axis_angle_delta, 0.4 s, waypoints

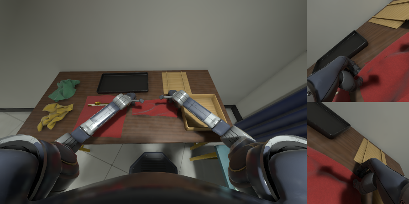R 539 -124 13, 2 5 -100, 100 0 2, 12, tips 16 37 122, 21 61 124, 4 65 124, -12 62 122, -27 64 109. L 513 144 14, 2 -5 -100, -100 0 -2, 13, tips 16 -36 122, 21 -62 124, 4 -66 125, -13 -62 121, -28 -64 109. Base. Head 0 57. Camera 103 0 674, 54 0 -84, 0 -100 0

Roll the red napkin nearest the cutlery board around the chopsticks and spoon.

right position: -0.1 0.0 -0.2; rotation: 0.08 0.99 -0.15 0.3; gripper: 0.8; thumb: 0.0 0.3 0.0; index: 0.0 -0.1 0.1; middle: 0.0 -0.2 0.0; ring: 0.0 -0.1 0.0; little: 0.0 -0.1 0.0
left position: -0.1 0.0 -0.3; rotation: -0.17 0.96 0.21 0.5; gripper: 0.6; thumb: 0.0 -0.4 -0.1; index: 0.0 0.4 -0.1; middle: 0.0 0.4 0.0; ring: 0.0 0.3 0.0; little: 0.0 0.3 0.0
base: 0.0 0.0 0.0
